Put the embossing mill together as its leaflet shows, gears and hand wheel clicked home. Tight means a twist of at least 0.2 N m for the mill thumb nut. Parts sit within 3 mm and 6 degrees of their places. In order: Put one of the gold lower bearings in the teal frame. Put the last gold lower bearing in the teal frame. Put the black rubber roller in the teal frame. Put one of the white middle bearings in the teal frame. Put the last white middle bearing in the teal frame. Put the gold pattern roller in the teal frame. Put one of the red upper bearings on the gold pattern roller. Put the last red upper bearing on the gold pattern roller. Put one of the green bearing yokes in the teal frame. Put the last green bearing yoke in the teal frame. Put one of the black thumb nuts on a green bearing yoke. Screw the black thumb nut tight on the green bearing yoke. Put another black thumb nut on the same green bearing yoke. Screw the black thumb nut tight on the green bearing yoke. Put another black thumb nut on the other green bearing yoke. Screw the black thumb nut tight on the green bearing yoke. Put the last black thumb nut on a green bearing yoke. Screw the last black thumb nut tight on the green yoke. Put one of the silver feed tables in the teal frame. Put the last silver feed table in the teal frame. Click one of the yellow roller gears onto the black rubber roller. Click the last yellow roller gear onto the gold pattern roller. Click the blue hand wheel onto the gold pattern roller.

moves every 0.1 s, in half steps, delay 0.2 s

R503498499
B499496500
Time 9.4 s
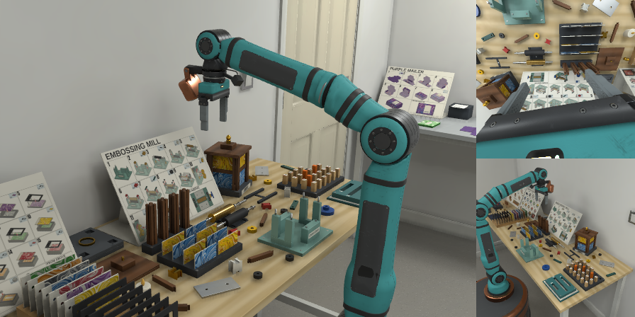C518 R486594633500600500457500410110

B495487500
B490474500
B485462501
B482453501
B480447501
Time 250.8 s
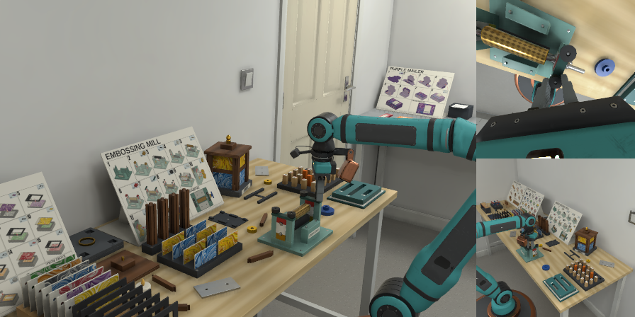C518 R569656644500600500524500597026

R500498500
hold
R500498500
hold
hold
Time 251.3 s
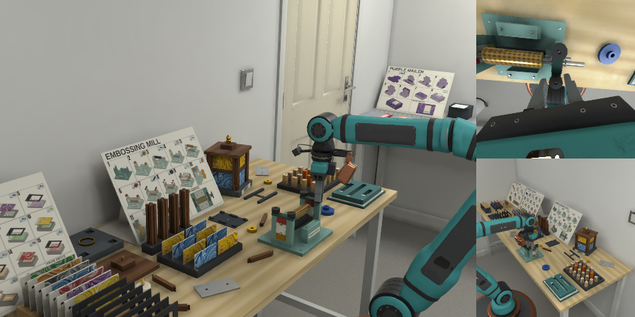C518 R569656643500600499532501595033

R500498500500456500500
R500498500500412500500
R500498500502378501500
R501500498502368501500
R503500499502366501500
R503498499500364500500
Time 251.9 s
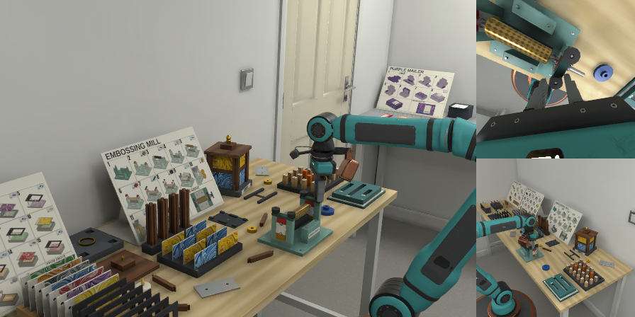C518 R569656643500600500475500597033

R502498501500364500500
R500498500500364500500
R500500500502364501500
R500498500502364501500
R500498500499364502500
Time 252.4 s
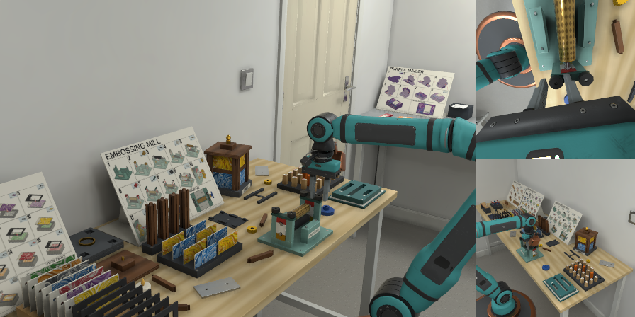C518 R569656643500600500403500524033

R500498500500364500500
R500500500500362500500
R503500499500362500500
R503498499499364502500
R502498501499364502500
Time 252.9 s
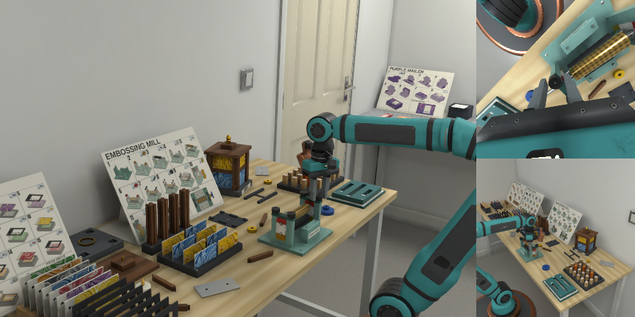C518 R569656643500600500420500440033

R500498500499364502500
R500498500500364500500
R500498500500364500500
R502498501500364500500
R502500501499364502500
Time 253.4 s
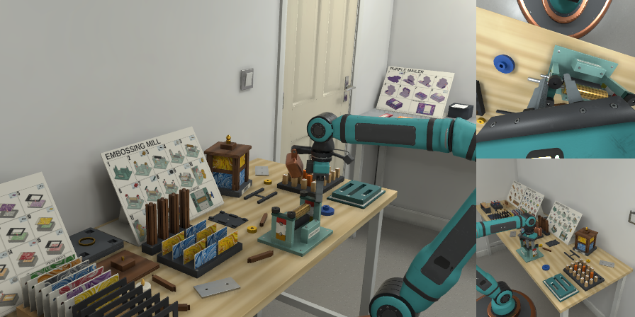C518 R569656643500600500505500400033

R502500501499364502500
R500500500500364500500
R500498500500370500500
R500498500500406500500
hold
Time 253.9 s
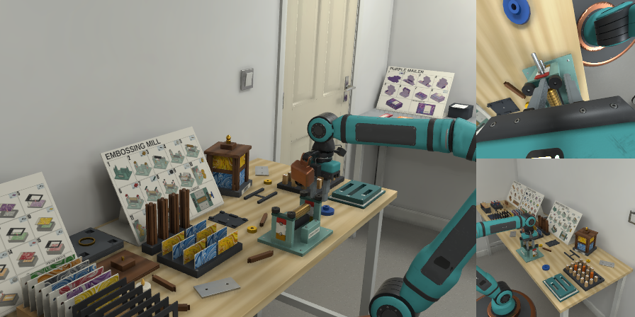C518 R569656643500600500589500455033

hold
R501498498500496500467
hold
hold
hold
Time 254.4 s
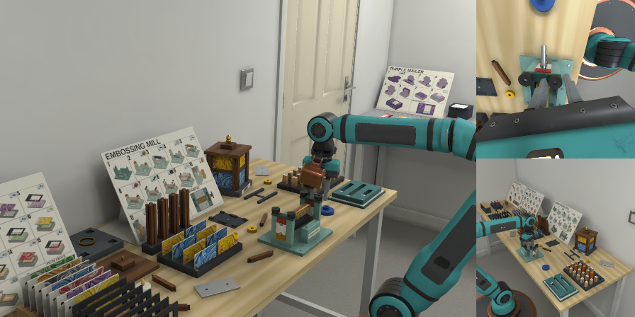C518 R569656643500600500595500468024

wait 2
R502500501500542500500
R502500501500584500500
R502500501500616500500
R503500499500626500500
R503500499500630500500
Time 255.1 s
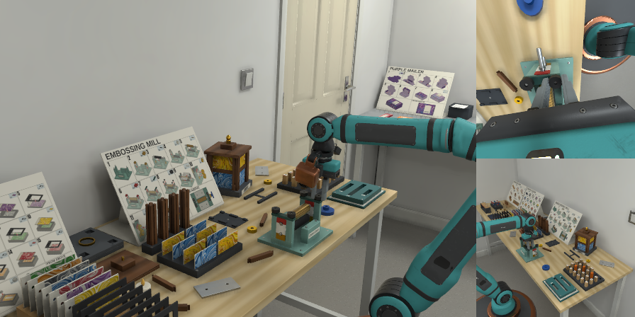C518 R569656643500600500577500437023

R503500499500632500500
R503500499498632499500
R503500499498632499500
R503500499498632499500
R503500499500632500500
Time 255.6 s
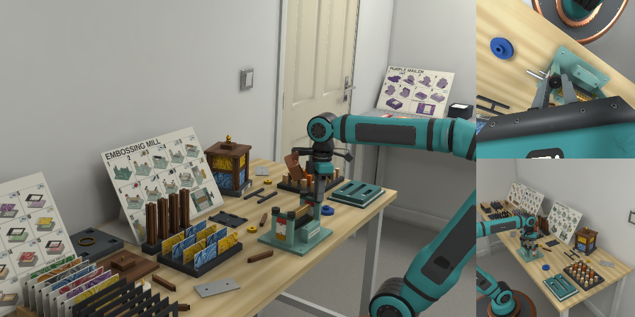C518 R569656644500600500495500400023

R501500498500632500500
R501500498500632500500
R501500498498632499500
R501500498498632499500
R501500498498632499500
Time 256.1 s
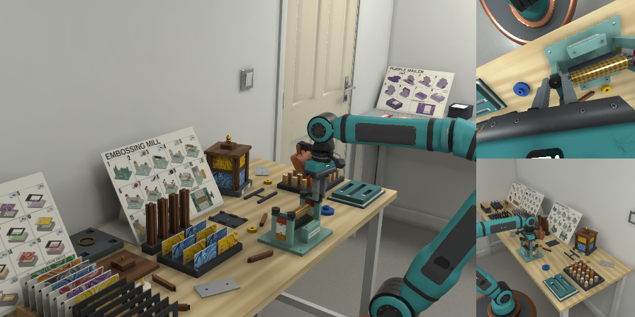C518 R569656644500600500411500454023

R501500498500632500500
R501500498500632500500
R501500498498632499500
R501500498498632499500
R501500498498626499500
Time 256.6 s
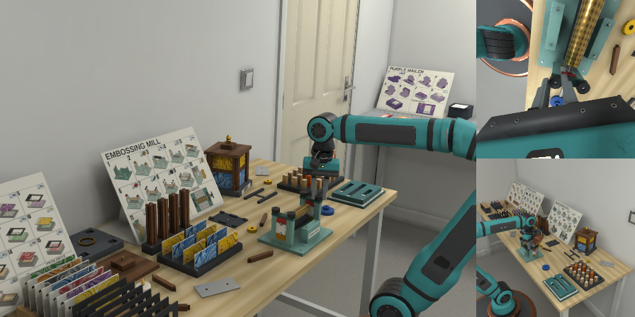C518 R569656644500600500407500536023

R501500498500596500500
R501500498500560500500
hold
R501500498498512499500
hold
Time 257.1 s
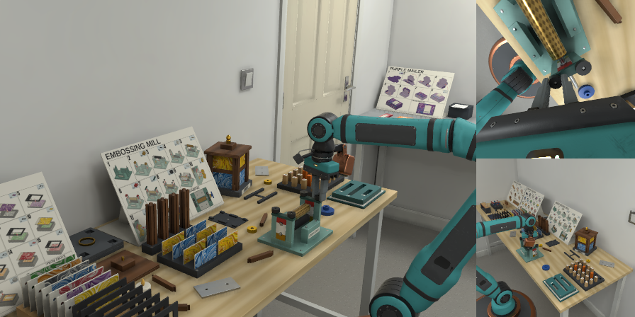C518 R569656644500600500445500583023

hold
hold
R501500498500502500511
hold
hold
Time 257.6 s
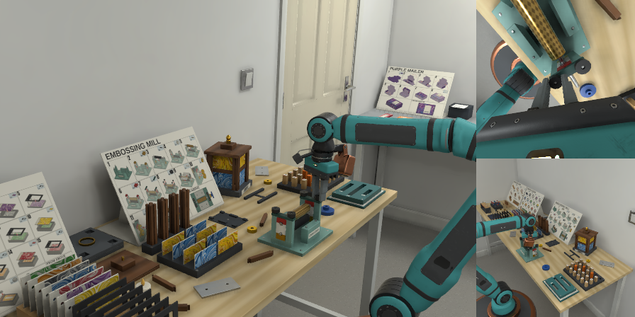C518 R569656644500600500446500584033

hold
R500484500
R499462504
R497446516498496499500
R493446532500494500500
R485464560500488500532
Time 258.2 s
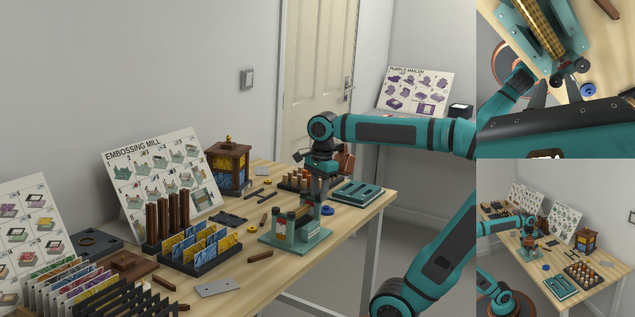C518 R569653644500600500447500585034

R476488598500482500500
R469508625500476500500
R465518642500472500500
R465524647500470500500
R465524649502470501500
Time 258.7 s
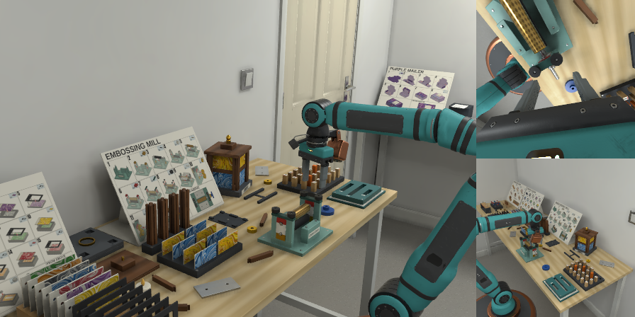C518 R565648660500600499438500578066

R465524647502472501500
R465524647503472499500
R465524647503472499500
R465524647502470501500
R465524647502470501500
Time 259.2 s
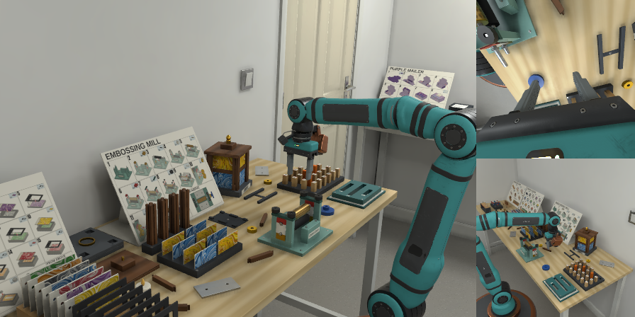C518 R557653691500600499423501563066

R465522647504470501500
R465524647502472501500
R463522646502472501500
R463524646502472501500
R463522646502470501500
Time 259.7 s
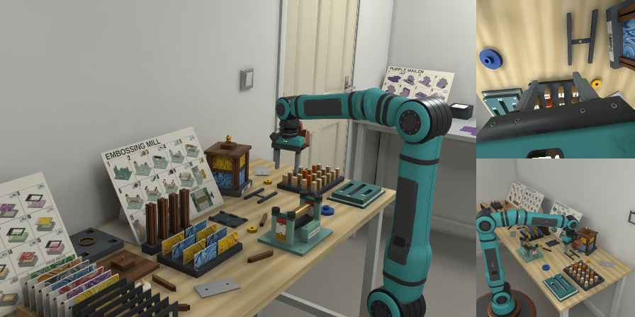C518 R549658721500600499411500546066

R464522644502470501500
R464522644502470501500
R464524644502472501500
R464524644502472501500
R462524644502472501500
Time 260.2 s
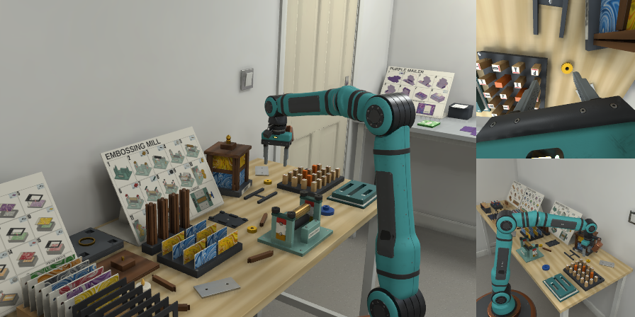C518 R542663752500600499403500526066

R464526644502472501500
R469536625502476501500
R476548591502482501500
R486550552502488501500
R494538523
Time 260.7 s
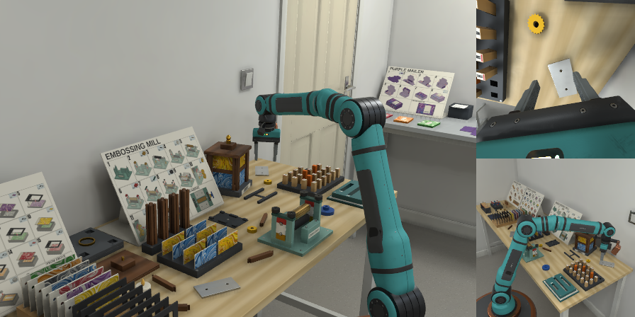C518 R535670781500600499400500507066

R499524508
R500512500
hold
hold
R501498498
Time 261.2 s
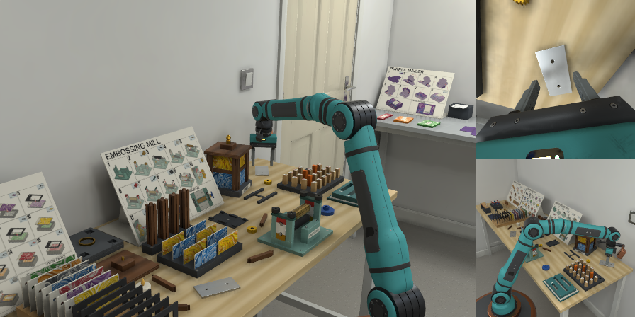C518 R533677786500600499400500503066

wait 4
R501496496
hold
hold
R499508496
R498522493
R500528494
R499526496
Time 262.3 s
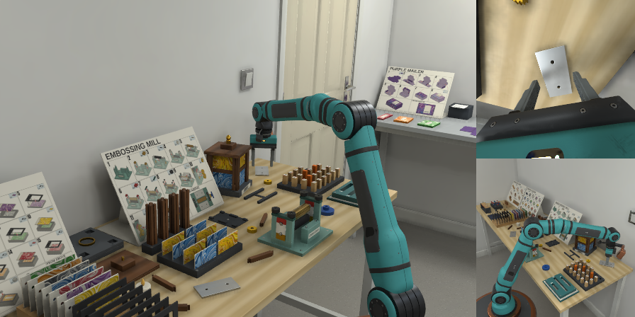C518 R533678785500600499400500503066

R501518498
R501510498
hold
hold
R501496498502502501460
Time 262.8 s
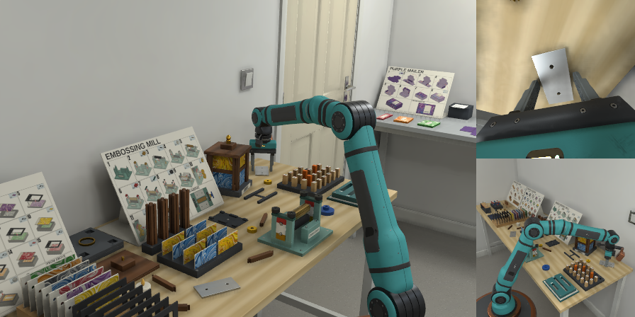C518 R533683785500600499400500503066

R501496498502502501460
R501496498500500500460
R501496498500500500490
R501496498500500500490
R501496496500500500490
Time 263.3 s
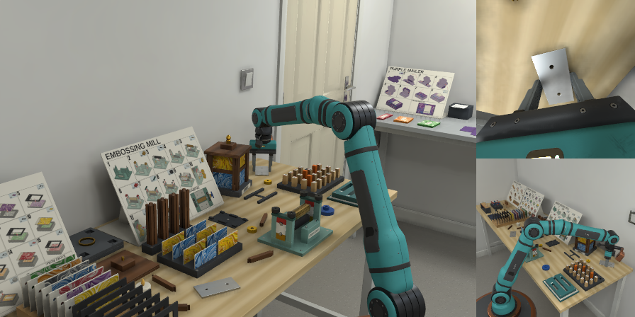C518 R533683785500600500400500504055

hold
hold
R501496498
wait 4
R501444498
R501392498
R501348498
R502336494
